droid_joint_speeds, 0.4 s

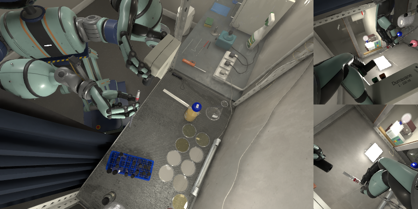R joints 114 -11 -93 69 -140 31 -23, 564 360 530, 6 98 -18, 100 -6 4, 3, tips 15 37 124, 23 55 126, 6 55 125, -10 43 56. L joints 106 57 -39 102 54 -95 -48, 525 434 674, 65 70 -30, -73 68 1, 96, tips 18 24 118, 22 -105 125, 5 -106 126, -11 -108 122. Torso joints 409. Camera 751 368 945, -37 13 -92, 22 97 5

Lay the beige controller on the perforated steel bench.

[0.09, -0.06, 0.05, -0.14, 0.46, -0.08, -0.38, 1.00, 0.000, 0.000, 0.000, 0.000, 0.000, 0.000, 0.000, 0.000, 0.000, 0.000, 0.000, 0.000, 0.10, -0.07, -0.03, -0.08, 0.02, -0.10, -0.10, 0.00, 0.000, 0.000, 0.000, 0.000, 0.000, 0.000, 0.000, 0.000, 0.000, -0.001, 0.004, -0.002, -0.001]
